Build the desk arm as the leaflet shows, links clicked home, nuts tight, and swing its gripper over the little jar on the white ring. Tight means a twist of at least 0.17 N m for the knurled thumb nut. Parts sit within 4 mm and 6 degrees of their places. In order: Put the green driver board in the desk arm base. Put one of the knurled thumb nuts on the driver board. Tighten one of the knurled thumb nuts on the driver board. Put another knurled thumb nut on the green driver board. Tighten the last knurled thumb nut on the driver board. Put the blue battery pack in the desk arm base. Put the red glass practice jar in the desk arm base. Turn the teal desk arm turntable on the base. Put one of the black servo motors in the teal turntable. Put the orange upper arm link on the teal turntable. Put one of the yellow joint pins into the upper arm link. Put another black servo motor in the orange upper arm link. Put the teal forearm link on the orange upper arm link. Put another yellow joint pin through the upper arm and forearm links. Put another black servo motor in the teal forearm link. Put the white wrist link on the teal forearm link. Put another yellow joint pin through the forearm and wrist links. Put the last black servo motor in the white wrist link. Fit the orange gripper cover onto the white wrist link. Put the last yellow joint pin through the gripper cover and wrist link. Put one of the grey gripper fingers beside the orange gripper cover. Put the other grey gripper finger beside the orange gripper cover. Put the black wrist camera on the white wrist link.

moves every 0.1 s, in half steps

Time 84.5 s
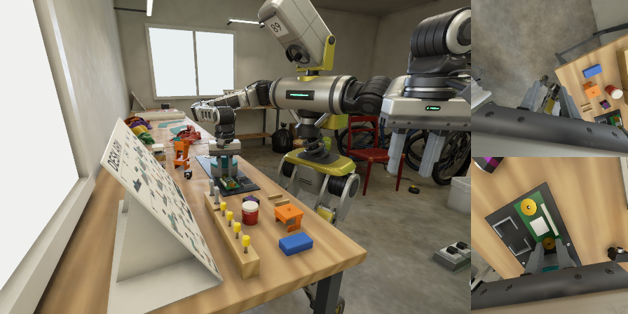C518 R489580436500600500400500495024e461529502 L576538340500600500405500532038e643502354

R506500501500594497514
R501500502502520499505
R496500501500442500500
R494500499500404500500
R494500499500396500500
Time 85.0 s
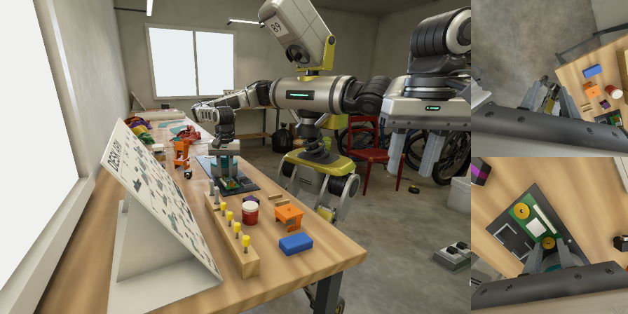C518 R489580436500600500400500493029e461529502 L576538340500600500405500532038e643502354

R496500498500396500500
R495498496498398501500
R495500496498398501500
R498500497500404500500
R499500498500440500500
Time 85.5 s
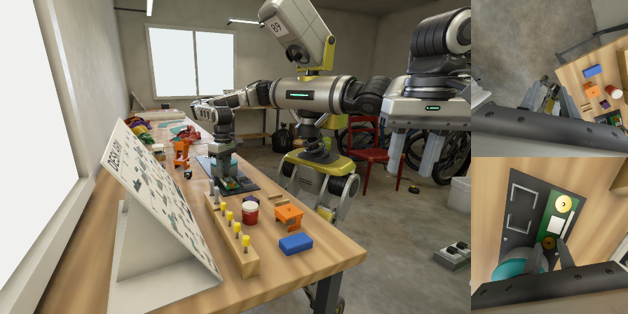C518 R488580435500600500448500415029e460526502 L576538340500600500405500532038e643502354

hold
R500500500
R500500500500500500500
hold
R500500500500506500488
R501500502500544500500
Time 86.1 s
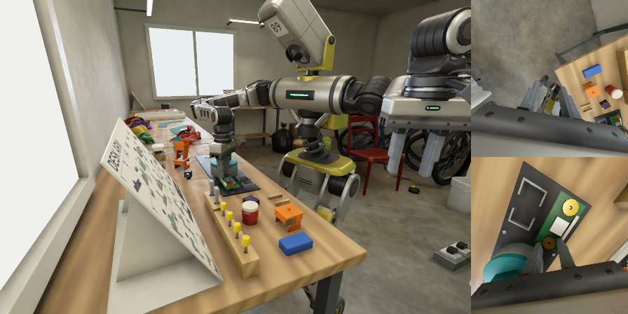C518 R488580435500600500454500411025e460526502 L576538340500600500405500532038e643502354

R502500503500582500500e502502499
R505500504500600500500
R505500504500602500500
R506500501499602498500
R506500501499602498500
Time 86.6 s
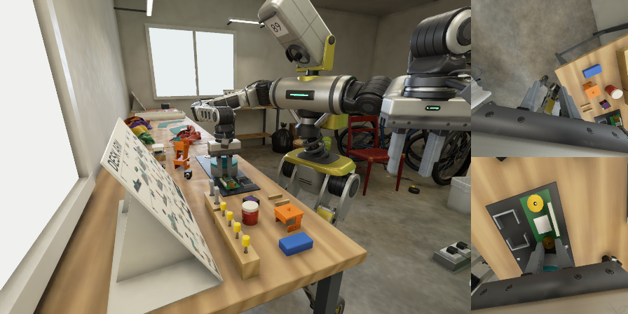C518 R489580436500600500402500479023e461528502 L576538340500600500405500532038e643502354

R504500499502604499500
R504500499502590499514
R500500500500514500506
R497500500500434500500
R494500499500398500500
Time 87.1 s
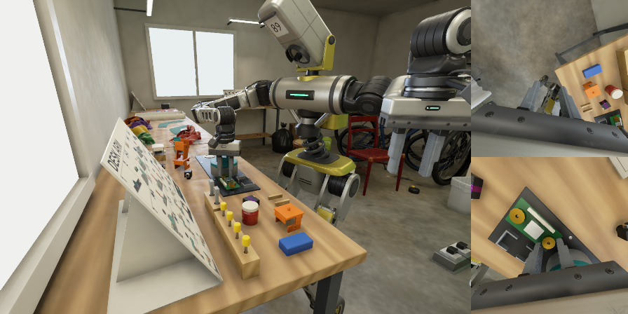C518 R489580436500600500401500511029e461530502 L576538340500600500405500532038e643502354

R494500499500392500500
R494500499500392500500
R495500496500392500500
R495500496500392500500
R498500497500406500489
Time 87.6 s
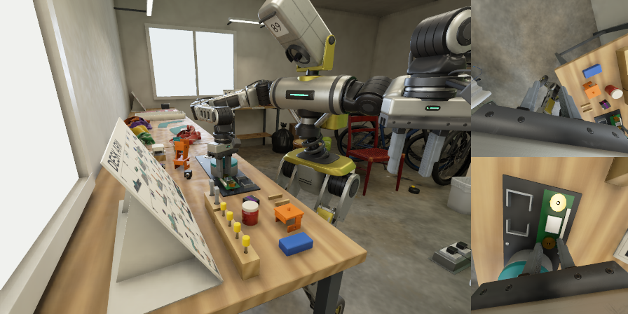C518 R488580435500600500439500421029e460526502 L576538340500600500405500532038e643502354

R500500500500482500500e497490500
R502500503500564500500
R505500504500602500500
R505500504500608500493
R507500502499608498504
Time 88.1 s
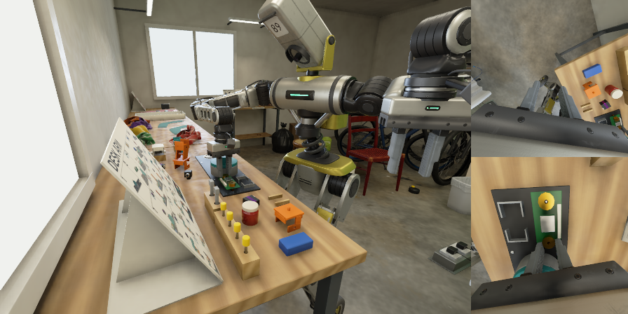C518 R488580436500600500410500456024e460527502 L576538340500600500405500532038e643502354

R506500501499608498500
R507500499499608498500
R504500499500594500515
R502500499500518500505
R497500500500436500500
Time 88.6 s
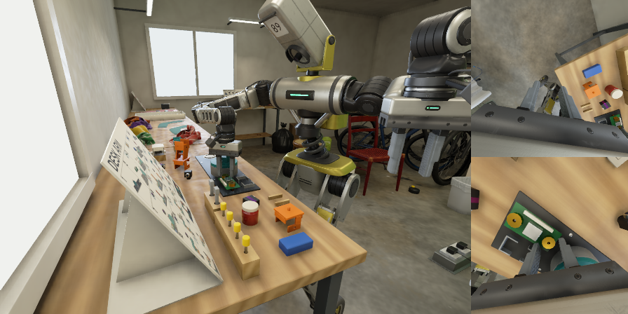C518 R490580436500600500404500528028e461530502 L576538340500600500405500532038e643502354

R493500501500398500500
R493500501500392500500
R494500499500392500500
R495500496500392500500
R496500495501392502500
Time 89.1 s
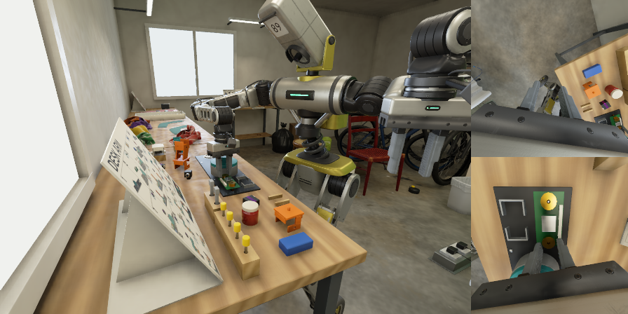C518 R488580436500600500418500443029e460527502 L576538340500600500405500532038e643502354

R499500496500406500488
R500500500500482500500e497488500
R502500503500564500500
R504500505500602500500
R505500504499608498500
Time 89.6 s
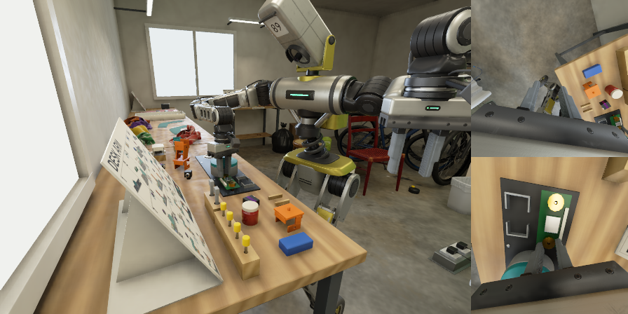C518 R488580436500600500421500439024e460526502 L576538340500600500405500532038e643502354

R505500504500608500504
R507500502502608499500
R506500501502608499500
R504500499499594498514
R502500499500520500505
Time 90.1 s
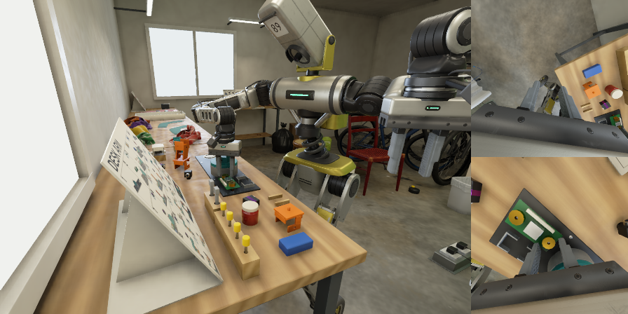C518 R490580436500600500405500531038e461530502 L576538340500600500405500532038e643502354

R497500500500438500500
R495500496500398500500
R496500495500390500500
R499500493500392500500
R501500494498400501500
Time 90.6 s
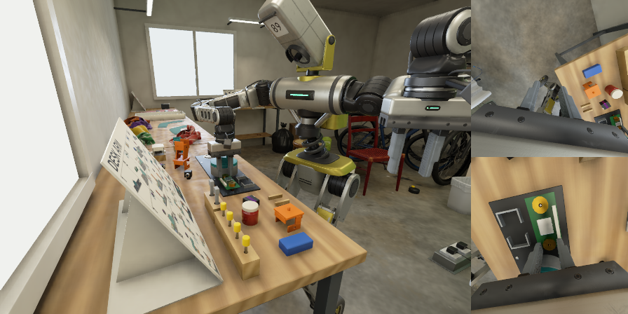C518 R489580435500600500412500452029e460527501 L576538340500600500405500532038e643502354

R502500499500438500500
R500500500500478500500
hold
hold
hold
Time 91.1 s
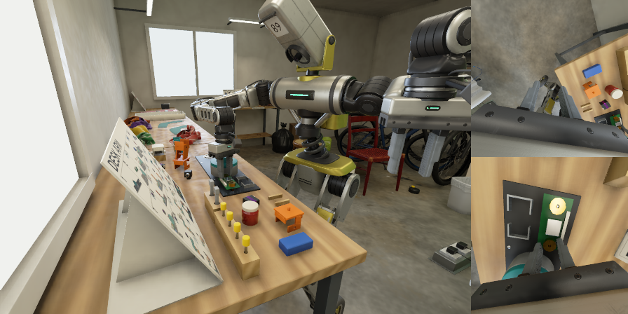C518 R489580435500600500429500430029e460527501 L576538340500600500405500532038e643502354

R500500500500500500471
hold
hold
hold
R500500500500514500500
R500500500500536500500
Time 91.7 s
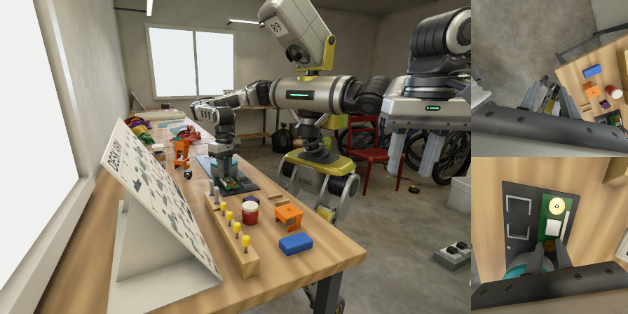C518 R489580435500600500426500432024e460527501 L576538340500600500405500532038e643502354

R500500500500558500500
R500498500500574500500
R500498500500580500500e502504499
R500498500500574500500
R500500500500554500500
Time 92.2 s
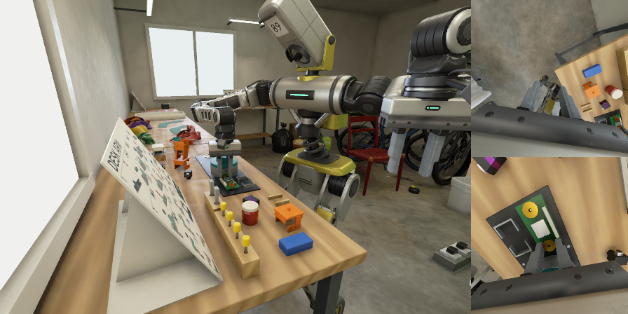C518 R489580435500600500401500490024e461529501 L576538340500600500405500532038e643502354

R500500500500526500500
hold
hold
hold
hold
R500500500500500500515
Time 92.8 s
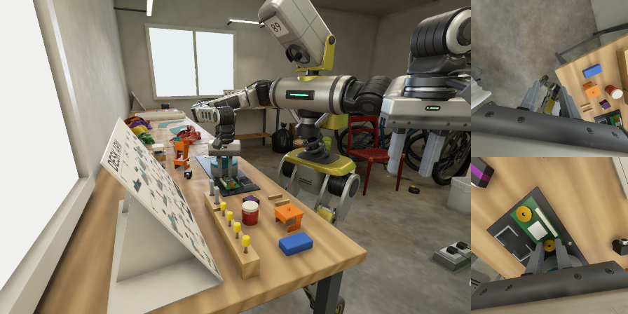C518 R489580435500600500400500501023e461529501 L576538340500600500405500532038e643502354

R500500500500500500507
hold
hold
R500484500496500498500 L491498502500504500500
R499454498489502496500 L474494505500512500500
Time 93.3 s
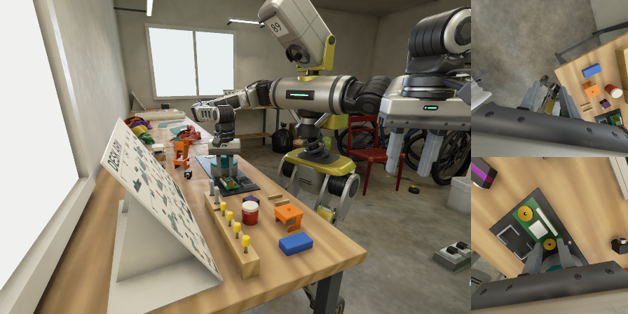C518 R489577435501600498400501502030e461529501 L574537340500600500406500534038e643502354

R491424507482506496500 L450506511500522500519
R480402523476510498500 L425532518500534500500
R466396544477514503500 L410556521500546500500
R452404562482518506500 L406570522500554500500e417474471
R443416577489524509500 L405578521498556501500e408484473
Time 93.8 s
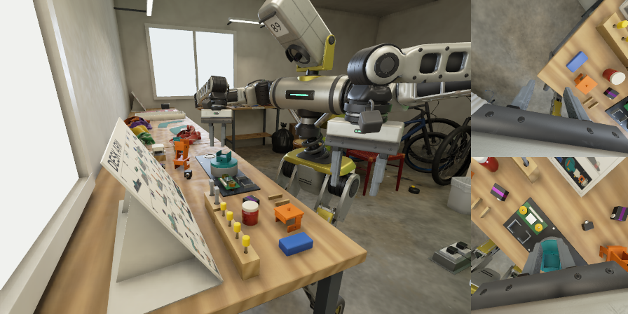C518 R480551445497598479401500515030e461518521 L553550345502600500426501568057e626491348

R438424586495528509500 L405584521500556503500e402490478
R434432594501532507500 L412588520501554502500
R432440598504536505500 L424592516501548502500
R430446600504538502500 L446584512500538503500
R430452602506540495500 L472568506500524503500
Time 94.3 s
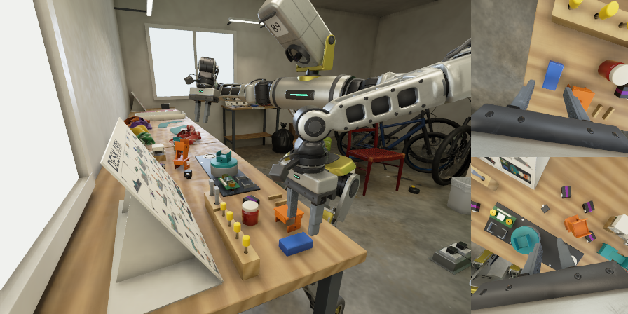C518 R462534472486597482411495546030e472508546 L533573350501600500461500592057e601493344

R436470600510540490500 L490544503
R446492590513534485500 L497520500498502501500
R461514571515526481500
R479534544520514480500
R490534520516506485500
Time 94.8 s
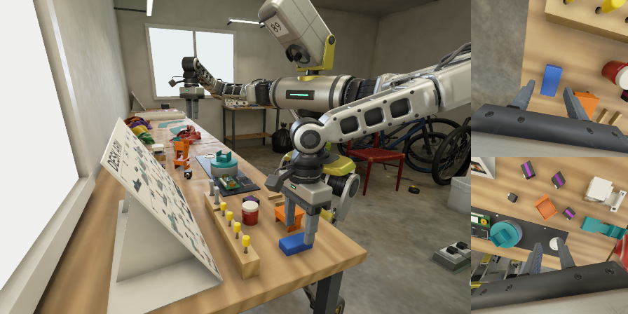C518 R452536491499600498424501565030e478507554 L533577350500600500463501593057e599496343

R496518505
hold
hold
R500500500502500499500 L497516500
L497530500
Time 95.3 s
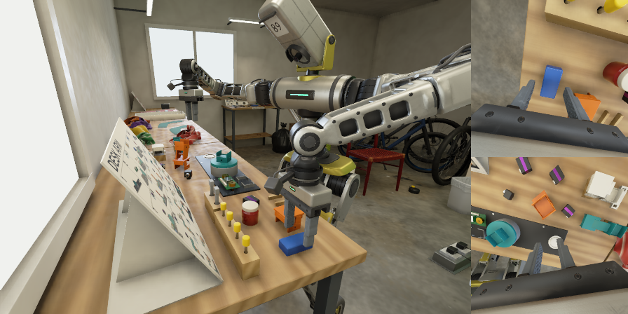C518 R452537491501600500424500565030e478508553 L532579350500600500463501593057e599496343

L498534501
L498526501
L498514501
hold
hold
L500500500500500500460
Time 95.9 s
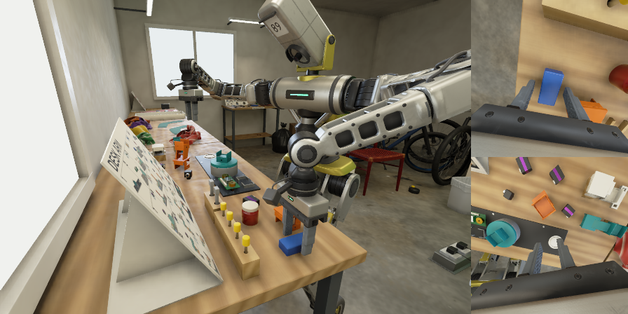C518 R452537491501600500424500565030e477508553 L532584350500600500463501593057e597499343

L500500500500500500460
L500500500500500500460
L500500500500500500490
L500500500500500500490
L500500500500500500490
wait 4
L500472500501504502500e507482502
L500438503501508502500
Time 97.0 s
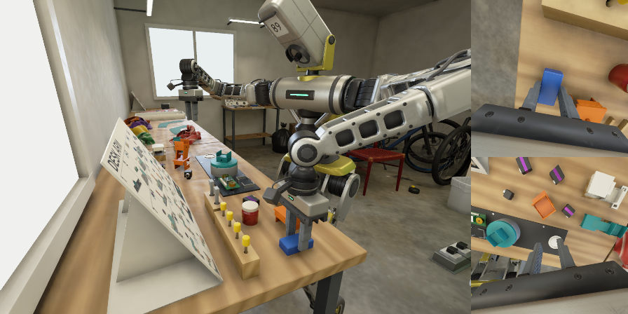C518 R452537491501600500424500565030e477508553 L532582350500600500464500593035e597497343

L499404506500516500500
L497386510500524500500
L493376518500530503500
L491376527500534503500e513454513
L486386547500540503500e497452515
